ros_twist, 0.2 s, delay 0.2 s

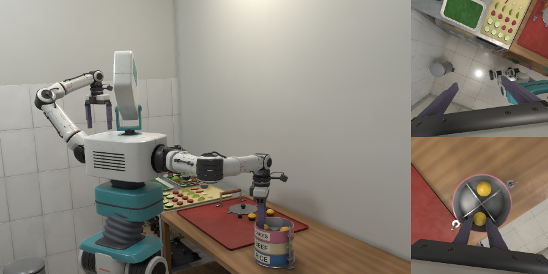R 163 -555 954, -1 0 -100, -97 -26 1, 38. L 299 395 1285, 0 0 -100, 0 -100 0, 128. Base. Camera -1226 -1109 1568, 86 49 -17, 49 -87 -3

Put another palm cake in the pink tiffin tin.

right_twist: {linear: {x: 0.000, y: -0.001, z: 0.000}, angular: {x: 0.00, y: 0.00, z: 0.00}}
right_gripper: {position: 0.042}
left_twist: {linear: {x: 0.000, y: 0.000, z: 0.000}, angular: {x: 0.00, y: 0.00, z: 0.00}}
left_gripper: {position: 0.128}
cmd_vel: {linear: {x: 0.000, y: 0.000}, angular: {z: 0.00}}
